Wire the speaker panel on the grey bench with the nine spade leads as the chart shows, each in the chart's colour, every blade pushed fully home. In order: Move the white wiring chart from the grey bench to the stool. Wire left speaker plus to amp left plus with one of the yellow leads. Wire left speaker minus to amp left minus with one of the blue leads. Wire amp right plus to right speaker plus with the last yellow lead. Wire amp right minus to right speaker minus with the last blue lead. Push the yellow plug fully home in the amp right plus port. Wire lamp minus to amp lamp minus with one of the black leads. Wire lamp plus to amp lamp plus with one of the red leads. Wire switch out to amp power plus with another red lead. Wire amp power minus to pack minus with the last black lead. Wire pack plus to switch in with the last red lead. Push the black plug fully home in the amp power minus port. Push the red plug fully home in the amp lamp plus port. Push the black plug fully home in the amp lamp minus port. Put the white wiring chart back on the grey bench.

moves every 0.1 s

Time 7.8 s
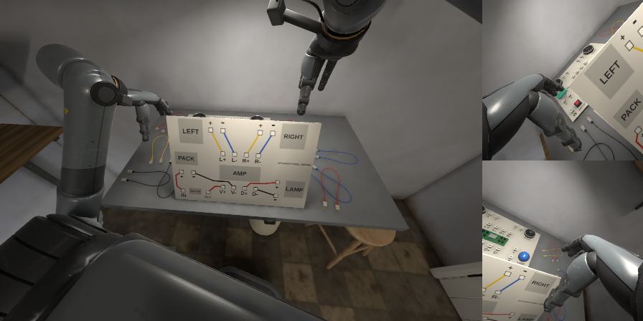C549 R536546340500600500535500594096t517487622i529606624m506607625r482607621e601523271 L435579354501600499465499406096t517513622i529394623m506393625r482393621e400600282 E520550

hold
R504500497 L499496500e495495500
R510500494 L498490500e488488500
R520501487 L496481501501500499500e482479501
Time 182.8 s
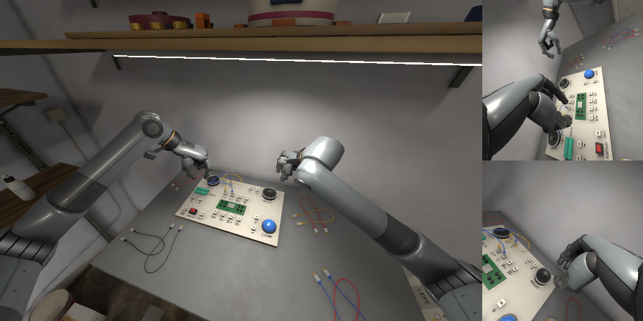C535 R538597365483598513501487599022t517527624i525566625m506566624r487540566e603593275 L463592357500600500403500475015t517475624i526431626m506456575r487459567e393579286 E500536

Lt500529501i503469501
Lt500533498i503468498
Lt500524496
hold
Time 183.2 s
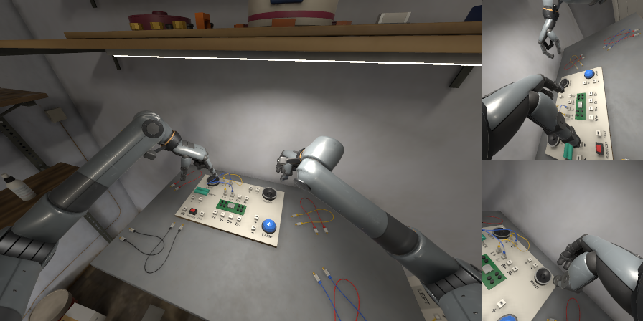C535 R538597365483598513501487599022t517527624i525566625m506566624r487540566e603593275 L463592357500600500403500475067t516510623i529397625m506456575r487459567e393579286 E500536

hold
hold
hold
Li500498499
hold
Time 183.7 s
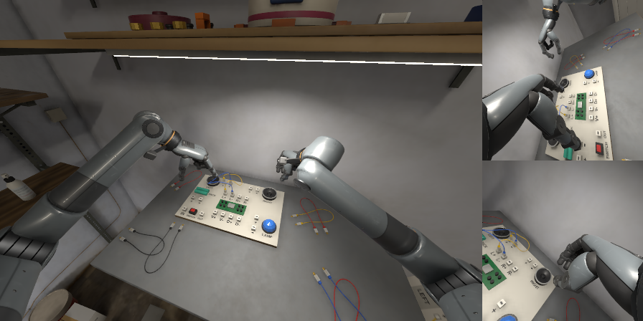C535 R538597365483598513501487599022t517527624i525566625m506566624r487540566e603593275 L463592357500600500403500475069t516512622i529397625m506456575r487459567e393579286 E500536

hold
B500500496
B500500487
B500500473
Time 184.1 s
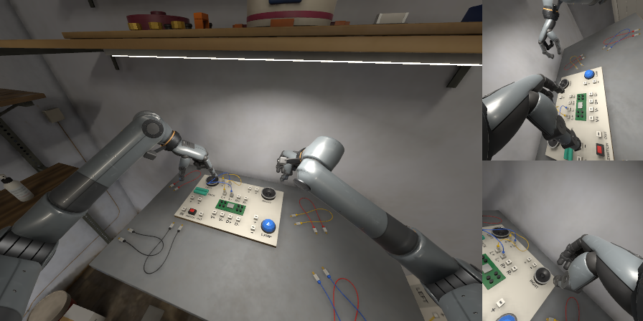C535 R538597365484598513501487599022t517527624i525566625m506566624r487540566e603593275 L464592357500600500403500475068t516512622i529399625m506456575r487459567e394579286 E500536

R502500500 L502500500 B500500459
B500500448
R503500499 L503499500 B500500440
L502499500 B500500433
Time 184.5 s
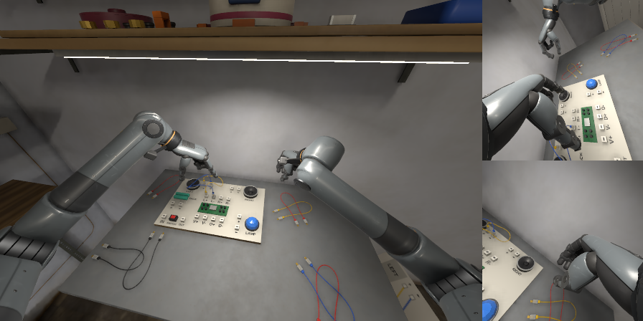C535 R538597364483598513501487599022t517527624i525566625m506566624r487540566e603593275 L464592357500600500403500475068t516512622i529399625m506456575r487459567e393579286 E500536

B500500427
B500500424
R501500500 B500500422
B500500422
